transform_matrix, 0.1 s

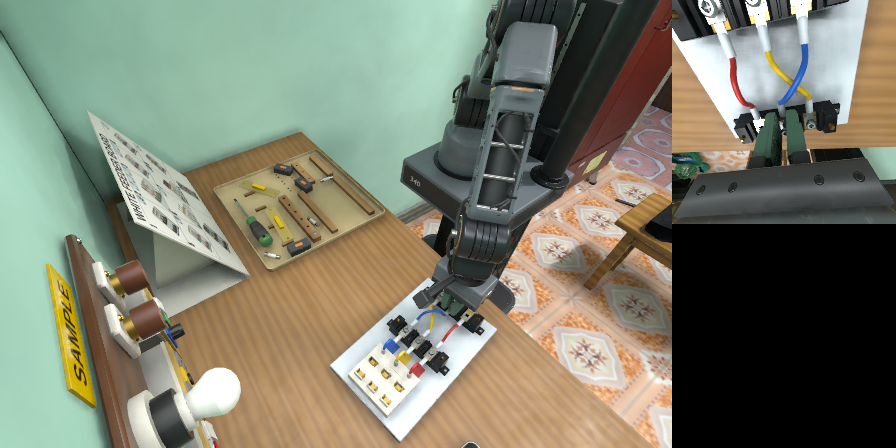R 377 261 854, 0 0 -100, 12 -99 0, 10. Base. Camera 796 447 1484, -41 -56 -72, -81 58 0
matrix: 0.993 0.118 -0.002 0.377 0.118 -0.993 -0.003 0.261 -0.003 0.002 -1.000 0.854; gripper: 0.010
base: 0.000 0.000 0.000

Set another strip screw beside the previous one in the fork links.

matrix: 0.993 0.118 -0.002 0.377 0.118 -0.993 -0.002 0.261 -0.002 0.002 -1.000 0.854; gripper: 0.025
